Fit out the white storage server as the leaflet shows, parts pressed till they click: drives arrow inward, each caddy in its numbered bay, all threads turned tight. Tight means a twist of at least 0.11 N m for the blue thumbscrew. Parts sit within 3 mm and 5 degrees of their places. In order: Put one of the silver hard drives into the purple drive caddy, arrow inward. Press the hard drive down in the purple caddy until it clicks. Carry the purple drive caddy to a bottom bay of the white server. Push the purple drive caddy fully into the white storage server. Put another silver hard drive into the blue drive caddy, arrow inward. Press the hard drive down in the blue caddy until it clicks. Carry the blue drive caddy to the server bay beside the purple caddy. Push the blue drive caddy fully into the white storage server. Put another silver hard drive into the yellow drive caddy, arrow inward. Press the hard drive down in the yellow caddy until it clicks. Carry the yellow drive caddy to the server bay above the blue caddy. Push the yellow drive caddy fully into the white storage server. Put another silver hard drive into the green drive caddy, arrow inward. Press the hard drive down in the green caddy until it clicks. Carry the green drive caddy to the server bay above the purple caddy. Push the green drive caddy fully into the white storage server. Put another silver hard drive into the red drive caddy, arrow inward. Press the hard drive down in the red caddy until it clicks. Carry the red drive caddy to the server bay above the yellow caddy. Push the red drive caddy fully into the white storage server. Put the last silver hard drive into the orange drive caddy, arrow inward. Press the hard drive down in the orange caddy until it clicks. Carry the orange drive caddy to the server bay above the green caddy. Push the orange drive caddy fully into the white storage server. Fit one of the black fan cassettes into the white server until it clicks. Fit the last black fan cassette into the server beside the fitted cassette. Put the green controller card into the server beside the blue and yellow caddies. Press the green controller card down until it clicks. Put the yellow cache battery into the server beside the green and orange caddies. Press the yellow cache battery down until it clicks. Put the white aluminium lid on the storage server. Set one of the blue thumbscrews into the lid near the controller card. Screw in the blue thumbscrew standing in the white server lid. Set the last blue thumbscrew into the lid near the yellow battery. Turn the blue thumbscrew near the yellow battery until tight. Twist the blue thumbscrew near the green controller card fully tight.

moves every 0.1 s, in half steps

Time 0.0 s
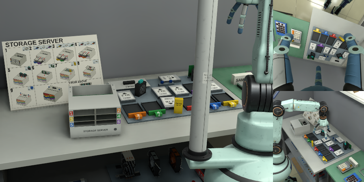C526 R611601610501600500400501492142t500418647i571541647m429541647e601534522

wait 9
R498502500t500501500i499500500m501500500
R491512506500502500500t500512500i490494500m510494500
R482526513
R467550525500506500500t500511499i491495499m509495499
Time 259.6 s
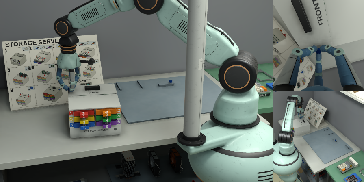C526 R437660581500600500432500426010t500488646i511507646m488507646e514564555

R502500501500614498500
R502500501500614498500
R500500502500614500500
R500500502500612500500
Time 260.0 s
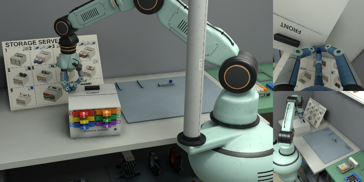C526 R437660580500600500400500503010t500488646i512507646m489508646e514564555

R500500502500614500500
R500500502500612498500
R502500501500610498500
R502500501500612500500
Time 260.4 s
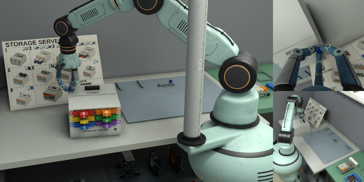C526 R437660580500600500435500576010t500488646i512506646m489508646e513564555

R502500501500612500500
R503500503500614500500
R503500503500612498500t500511494i483493491m514489491
R503500503500614498500
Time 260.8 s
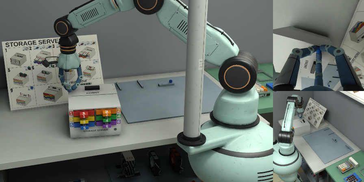C526 R437660580500600500515500599010t500487646i513505646m489507646e514564555

R502500501500612498500
R502498501500614500500
R502500501500612500500
R504500501500612498500
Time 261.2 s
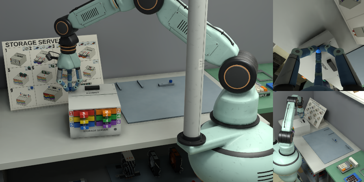C526 R437660581499600500584501554010t500487646i512505646m489506646e514564555

R504500501500614498500
R502500501500606498500i484495491m514491491
R502498501500566498500
hold
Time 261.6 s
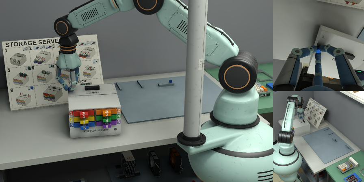C526 R437660581500600499600500496010t500487646i511505646m488506646e514564555

hold
hold
R502500500502506500500t500507497i492498496m508495496
R502500500502502500500t500501500i500499500m501500500
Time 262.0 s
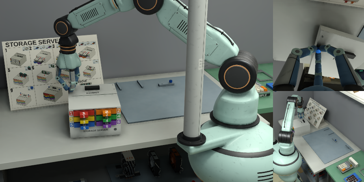C526 R437660581500600500600500494010t500486646i511505646m488506646e513564555

R502498500500458500500t500498500i502501500m498501500
R502500500498408500500t500496500i503502500m497502500
R502500500500386500500t500497499
R500500500500380502500
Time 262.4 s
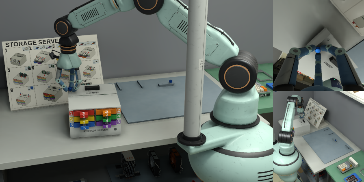C526 R437660581500600500583500556018t500482646i514507646m485508646e514564555

R498500500500380502500
R500500500500380500500i501501500m499501500
R500500500500384500500i502502500
R500500500500380500500m499501500
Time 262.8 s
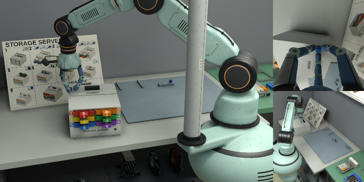C526 R437660581500600500509500600020t500482646i516508646m484509646e514564555

R500500500500380500500
R498500500498382500500
R498500500498382500500
R500500500500380502500
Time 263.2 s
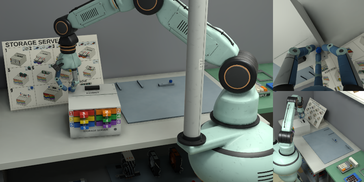C526 R437660581500600500427500569021t500482646i517509646m484509646e513564555

R502500500500382502500
R500500500500384500500
R500500500500382500500
R500500500500382500500
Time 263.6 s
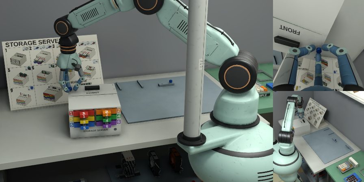C526 R437660581500600500401500487021t500482646i517509646m484509646e514564555

R500500500500382502500
R500500500500382502500
R500500500500382500500
R500500500500382500500
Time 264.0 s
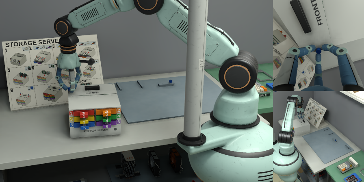C526 R437660581500600500448500415021t500482646i517509646m484509646e514564555

R500500500500382500500
R500500500500384502500
R500500500500384502500
R500500500500380502500
